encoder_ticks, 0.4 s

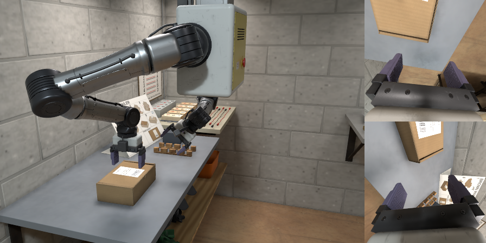R joints 18 41 -101 136 -34 -96 2, 209 -130 181, 71 3 -71, 71 3 71, 94. L joints 72 35 -122 130 49 -70 19, 282 135 188, 1 0 -100, -100 -5 -1, 94. Torso joints 547. Base. Camera -247 1085 639, 31 -91 -27, -95 -32 -1
2258,2519,904,3600,1664,951,2073,94,2868,2447,663,3523,2605,1247,2266,94,547,0,0,2048

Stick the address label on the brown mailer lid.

done
